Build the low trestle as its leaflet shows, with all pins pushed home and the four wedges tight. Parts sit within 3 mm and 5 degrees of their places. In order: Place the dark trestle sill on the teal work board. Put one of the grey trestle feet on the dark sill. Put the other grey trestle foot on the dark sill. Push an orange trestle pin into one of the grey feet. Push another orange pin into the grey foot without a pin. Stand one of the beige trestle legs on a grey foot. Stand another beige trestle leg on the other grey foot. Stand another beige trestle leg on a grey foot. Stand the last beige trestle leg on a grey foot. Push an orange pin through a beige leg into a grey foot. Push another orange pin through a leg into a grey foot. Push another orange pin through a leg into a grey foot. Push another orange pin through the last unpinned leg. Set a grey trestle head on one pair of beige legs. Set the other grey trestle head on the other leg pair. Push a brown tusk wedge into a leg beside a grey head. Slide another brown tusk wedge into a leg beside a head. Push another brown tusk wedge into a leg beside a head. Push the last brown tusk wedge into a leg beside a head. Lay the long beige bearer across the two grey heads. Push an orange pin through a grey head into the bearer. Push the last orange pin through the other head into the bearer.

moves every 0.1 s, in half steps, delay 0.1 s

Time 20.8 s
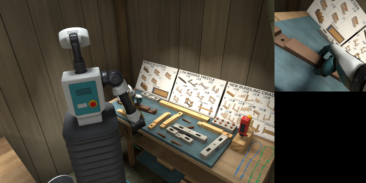C527 R487720621500600501553499585053t515513624i523580625m506581625r490540566l479539559e492693525

R499420517500492500500
R502420556500474500500
R503442591498458501500
R502484583498462499500
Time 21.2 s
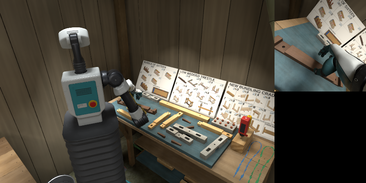C527 R487707628500600501544499590052t515513624i523580625m506580625r490540566l479539560e502688537

R500516554500476500500
R498524520
hold
R498500499
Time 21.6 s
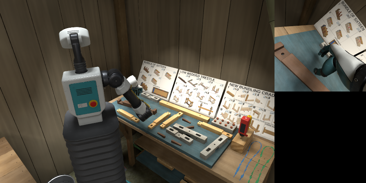C527 R488709638500600500530500595052t515513624i523580625m506580625r490540566l479539560e503687541

hold
hold
hold
hold
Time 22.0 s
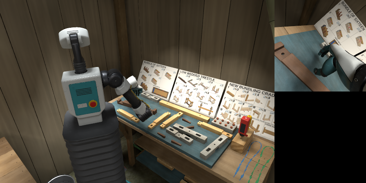C527 R488709638500600500530500595052t515513624i523580625m506580625r490540566l479539560e503687541

B494498495
B485494486
B475489477
B466486469
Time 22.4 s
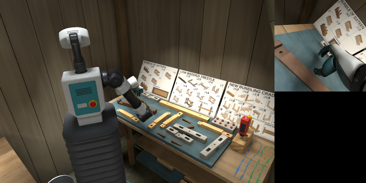C527 R493709633500600500533500594052t515513624i523580625m506580625r490540566l479539560e508686533

B460484464
B457484461
B457484461
B461485465
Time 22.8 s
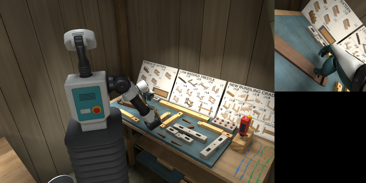C527 R517709608500600500543500590052t515513624i523580625m506580625r490540566l479539560e520687507

B468487471
B477491478
B488495488
R494500508 B494497494
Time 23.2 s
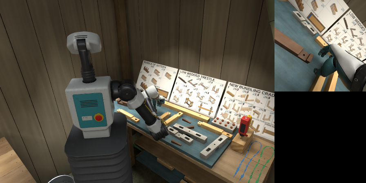C527 R532708588500600501550499587052t515513624i523580625m506580625r490540566l479539560e525687492

B493495492
B486490485
B478485478
B472480471
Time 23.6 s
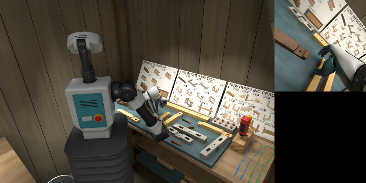C527 R537709583501600500553500585052t515513624i523580625m506580625r490540566l479539560e531686482

B468478467
B466477464
B466477464
B468478467
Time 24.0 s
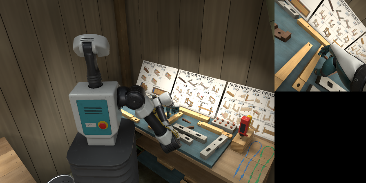C527 R558709557500600500561500579052t515513624i523580625m506580625r490540566l479539560e539687458

B473481471
B478485477
B485490484
B493495492
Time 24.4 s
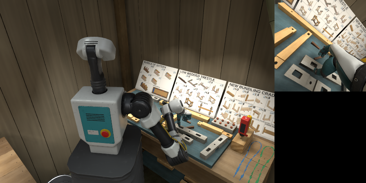C527 R571709536500600501567499574052t515513624i523580625m506580625r490540566l479539560e544687442

hold
hold
hold
hold
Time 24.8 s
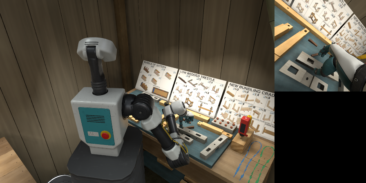C527 R571709535500600500568500573052t515513624i523580625m506580625r490540566l479539560e544687441

hold
hold
hold
hold
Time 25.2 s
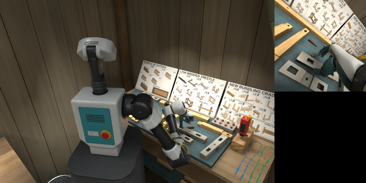C527 R572709534500600500568500573052t515513624i523580625m506580625r490540566l479539560e544687441

hold
hold
R498522501
R500546500
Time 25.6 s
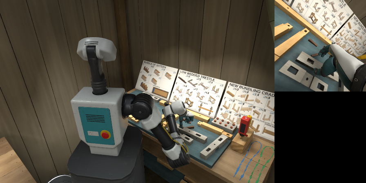C527 R572709535500600500568499573052t515513624i523580625m506580625r490540566l479539560e544687441

R498556501
R498544501
R498530501
R498520501500500500500
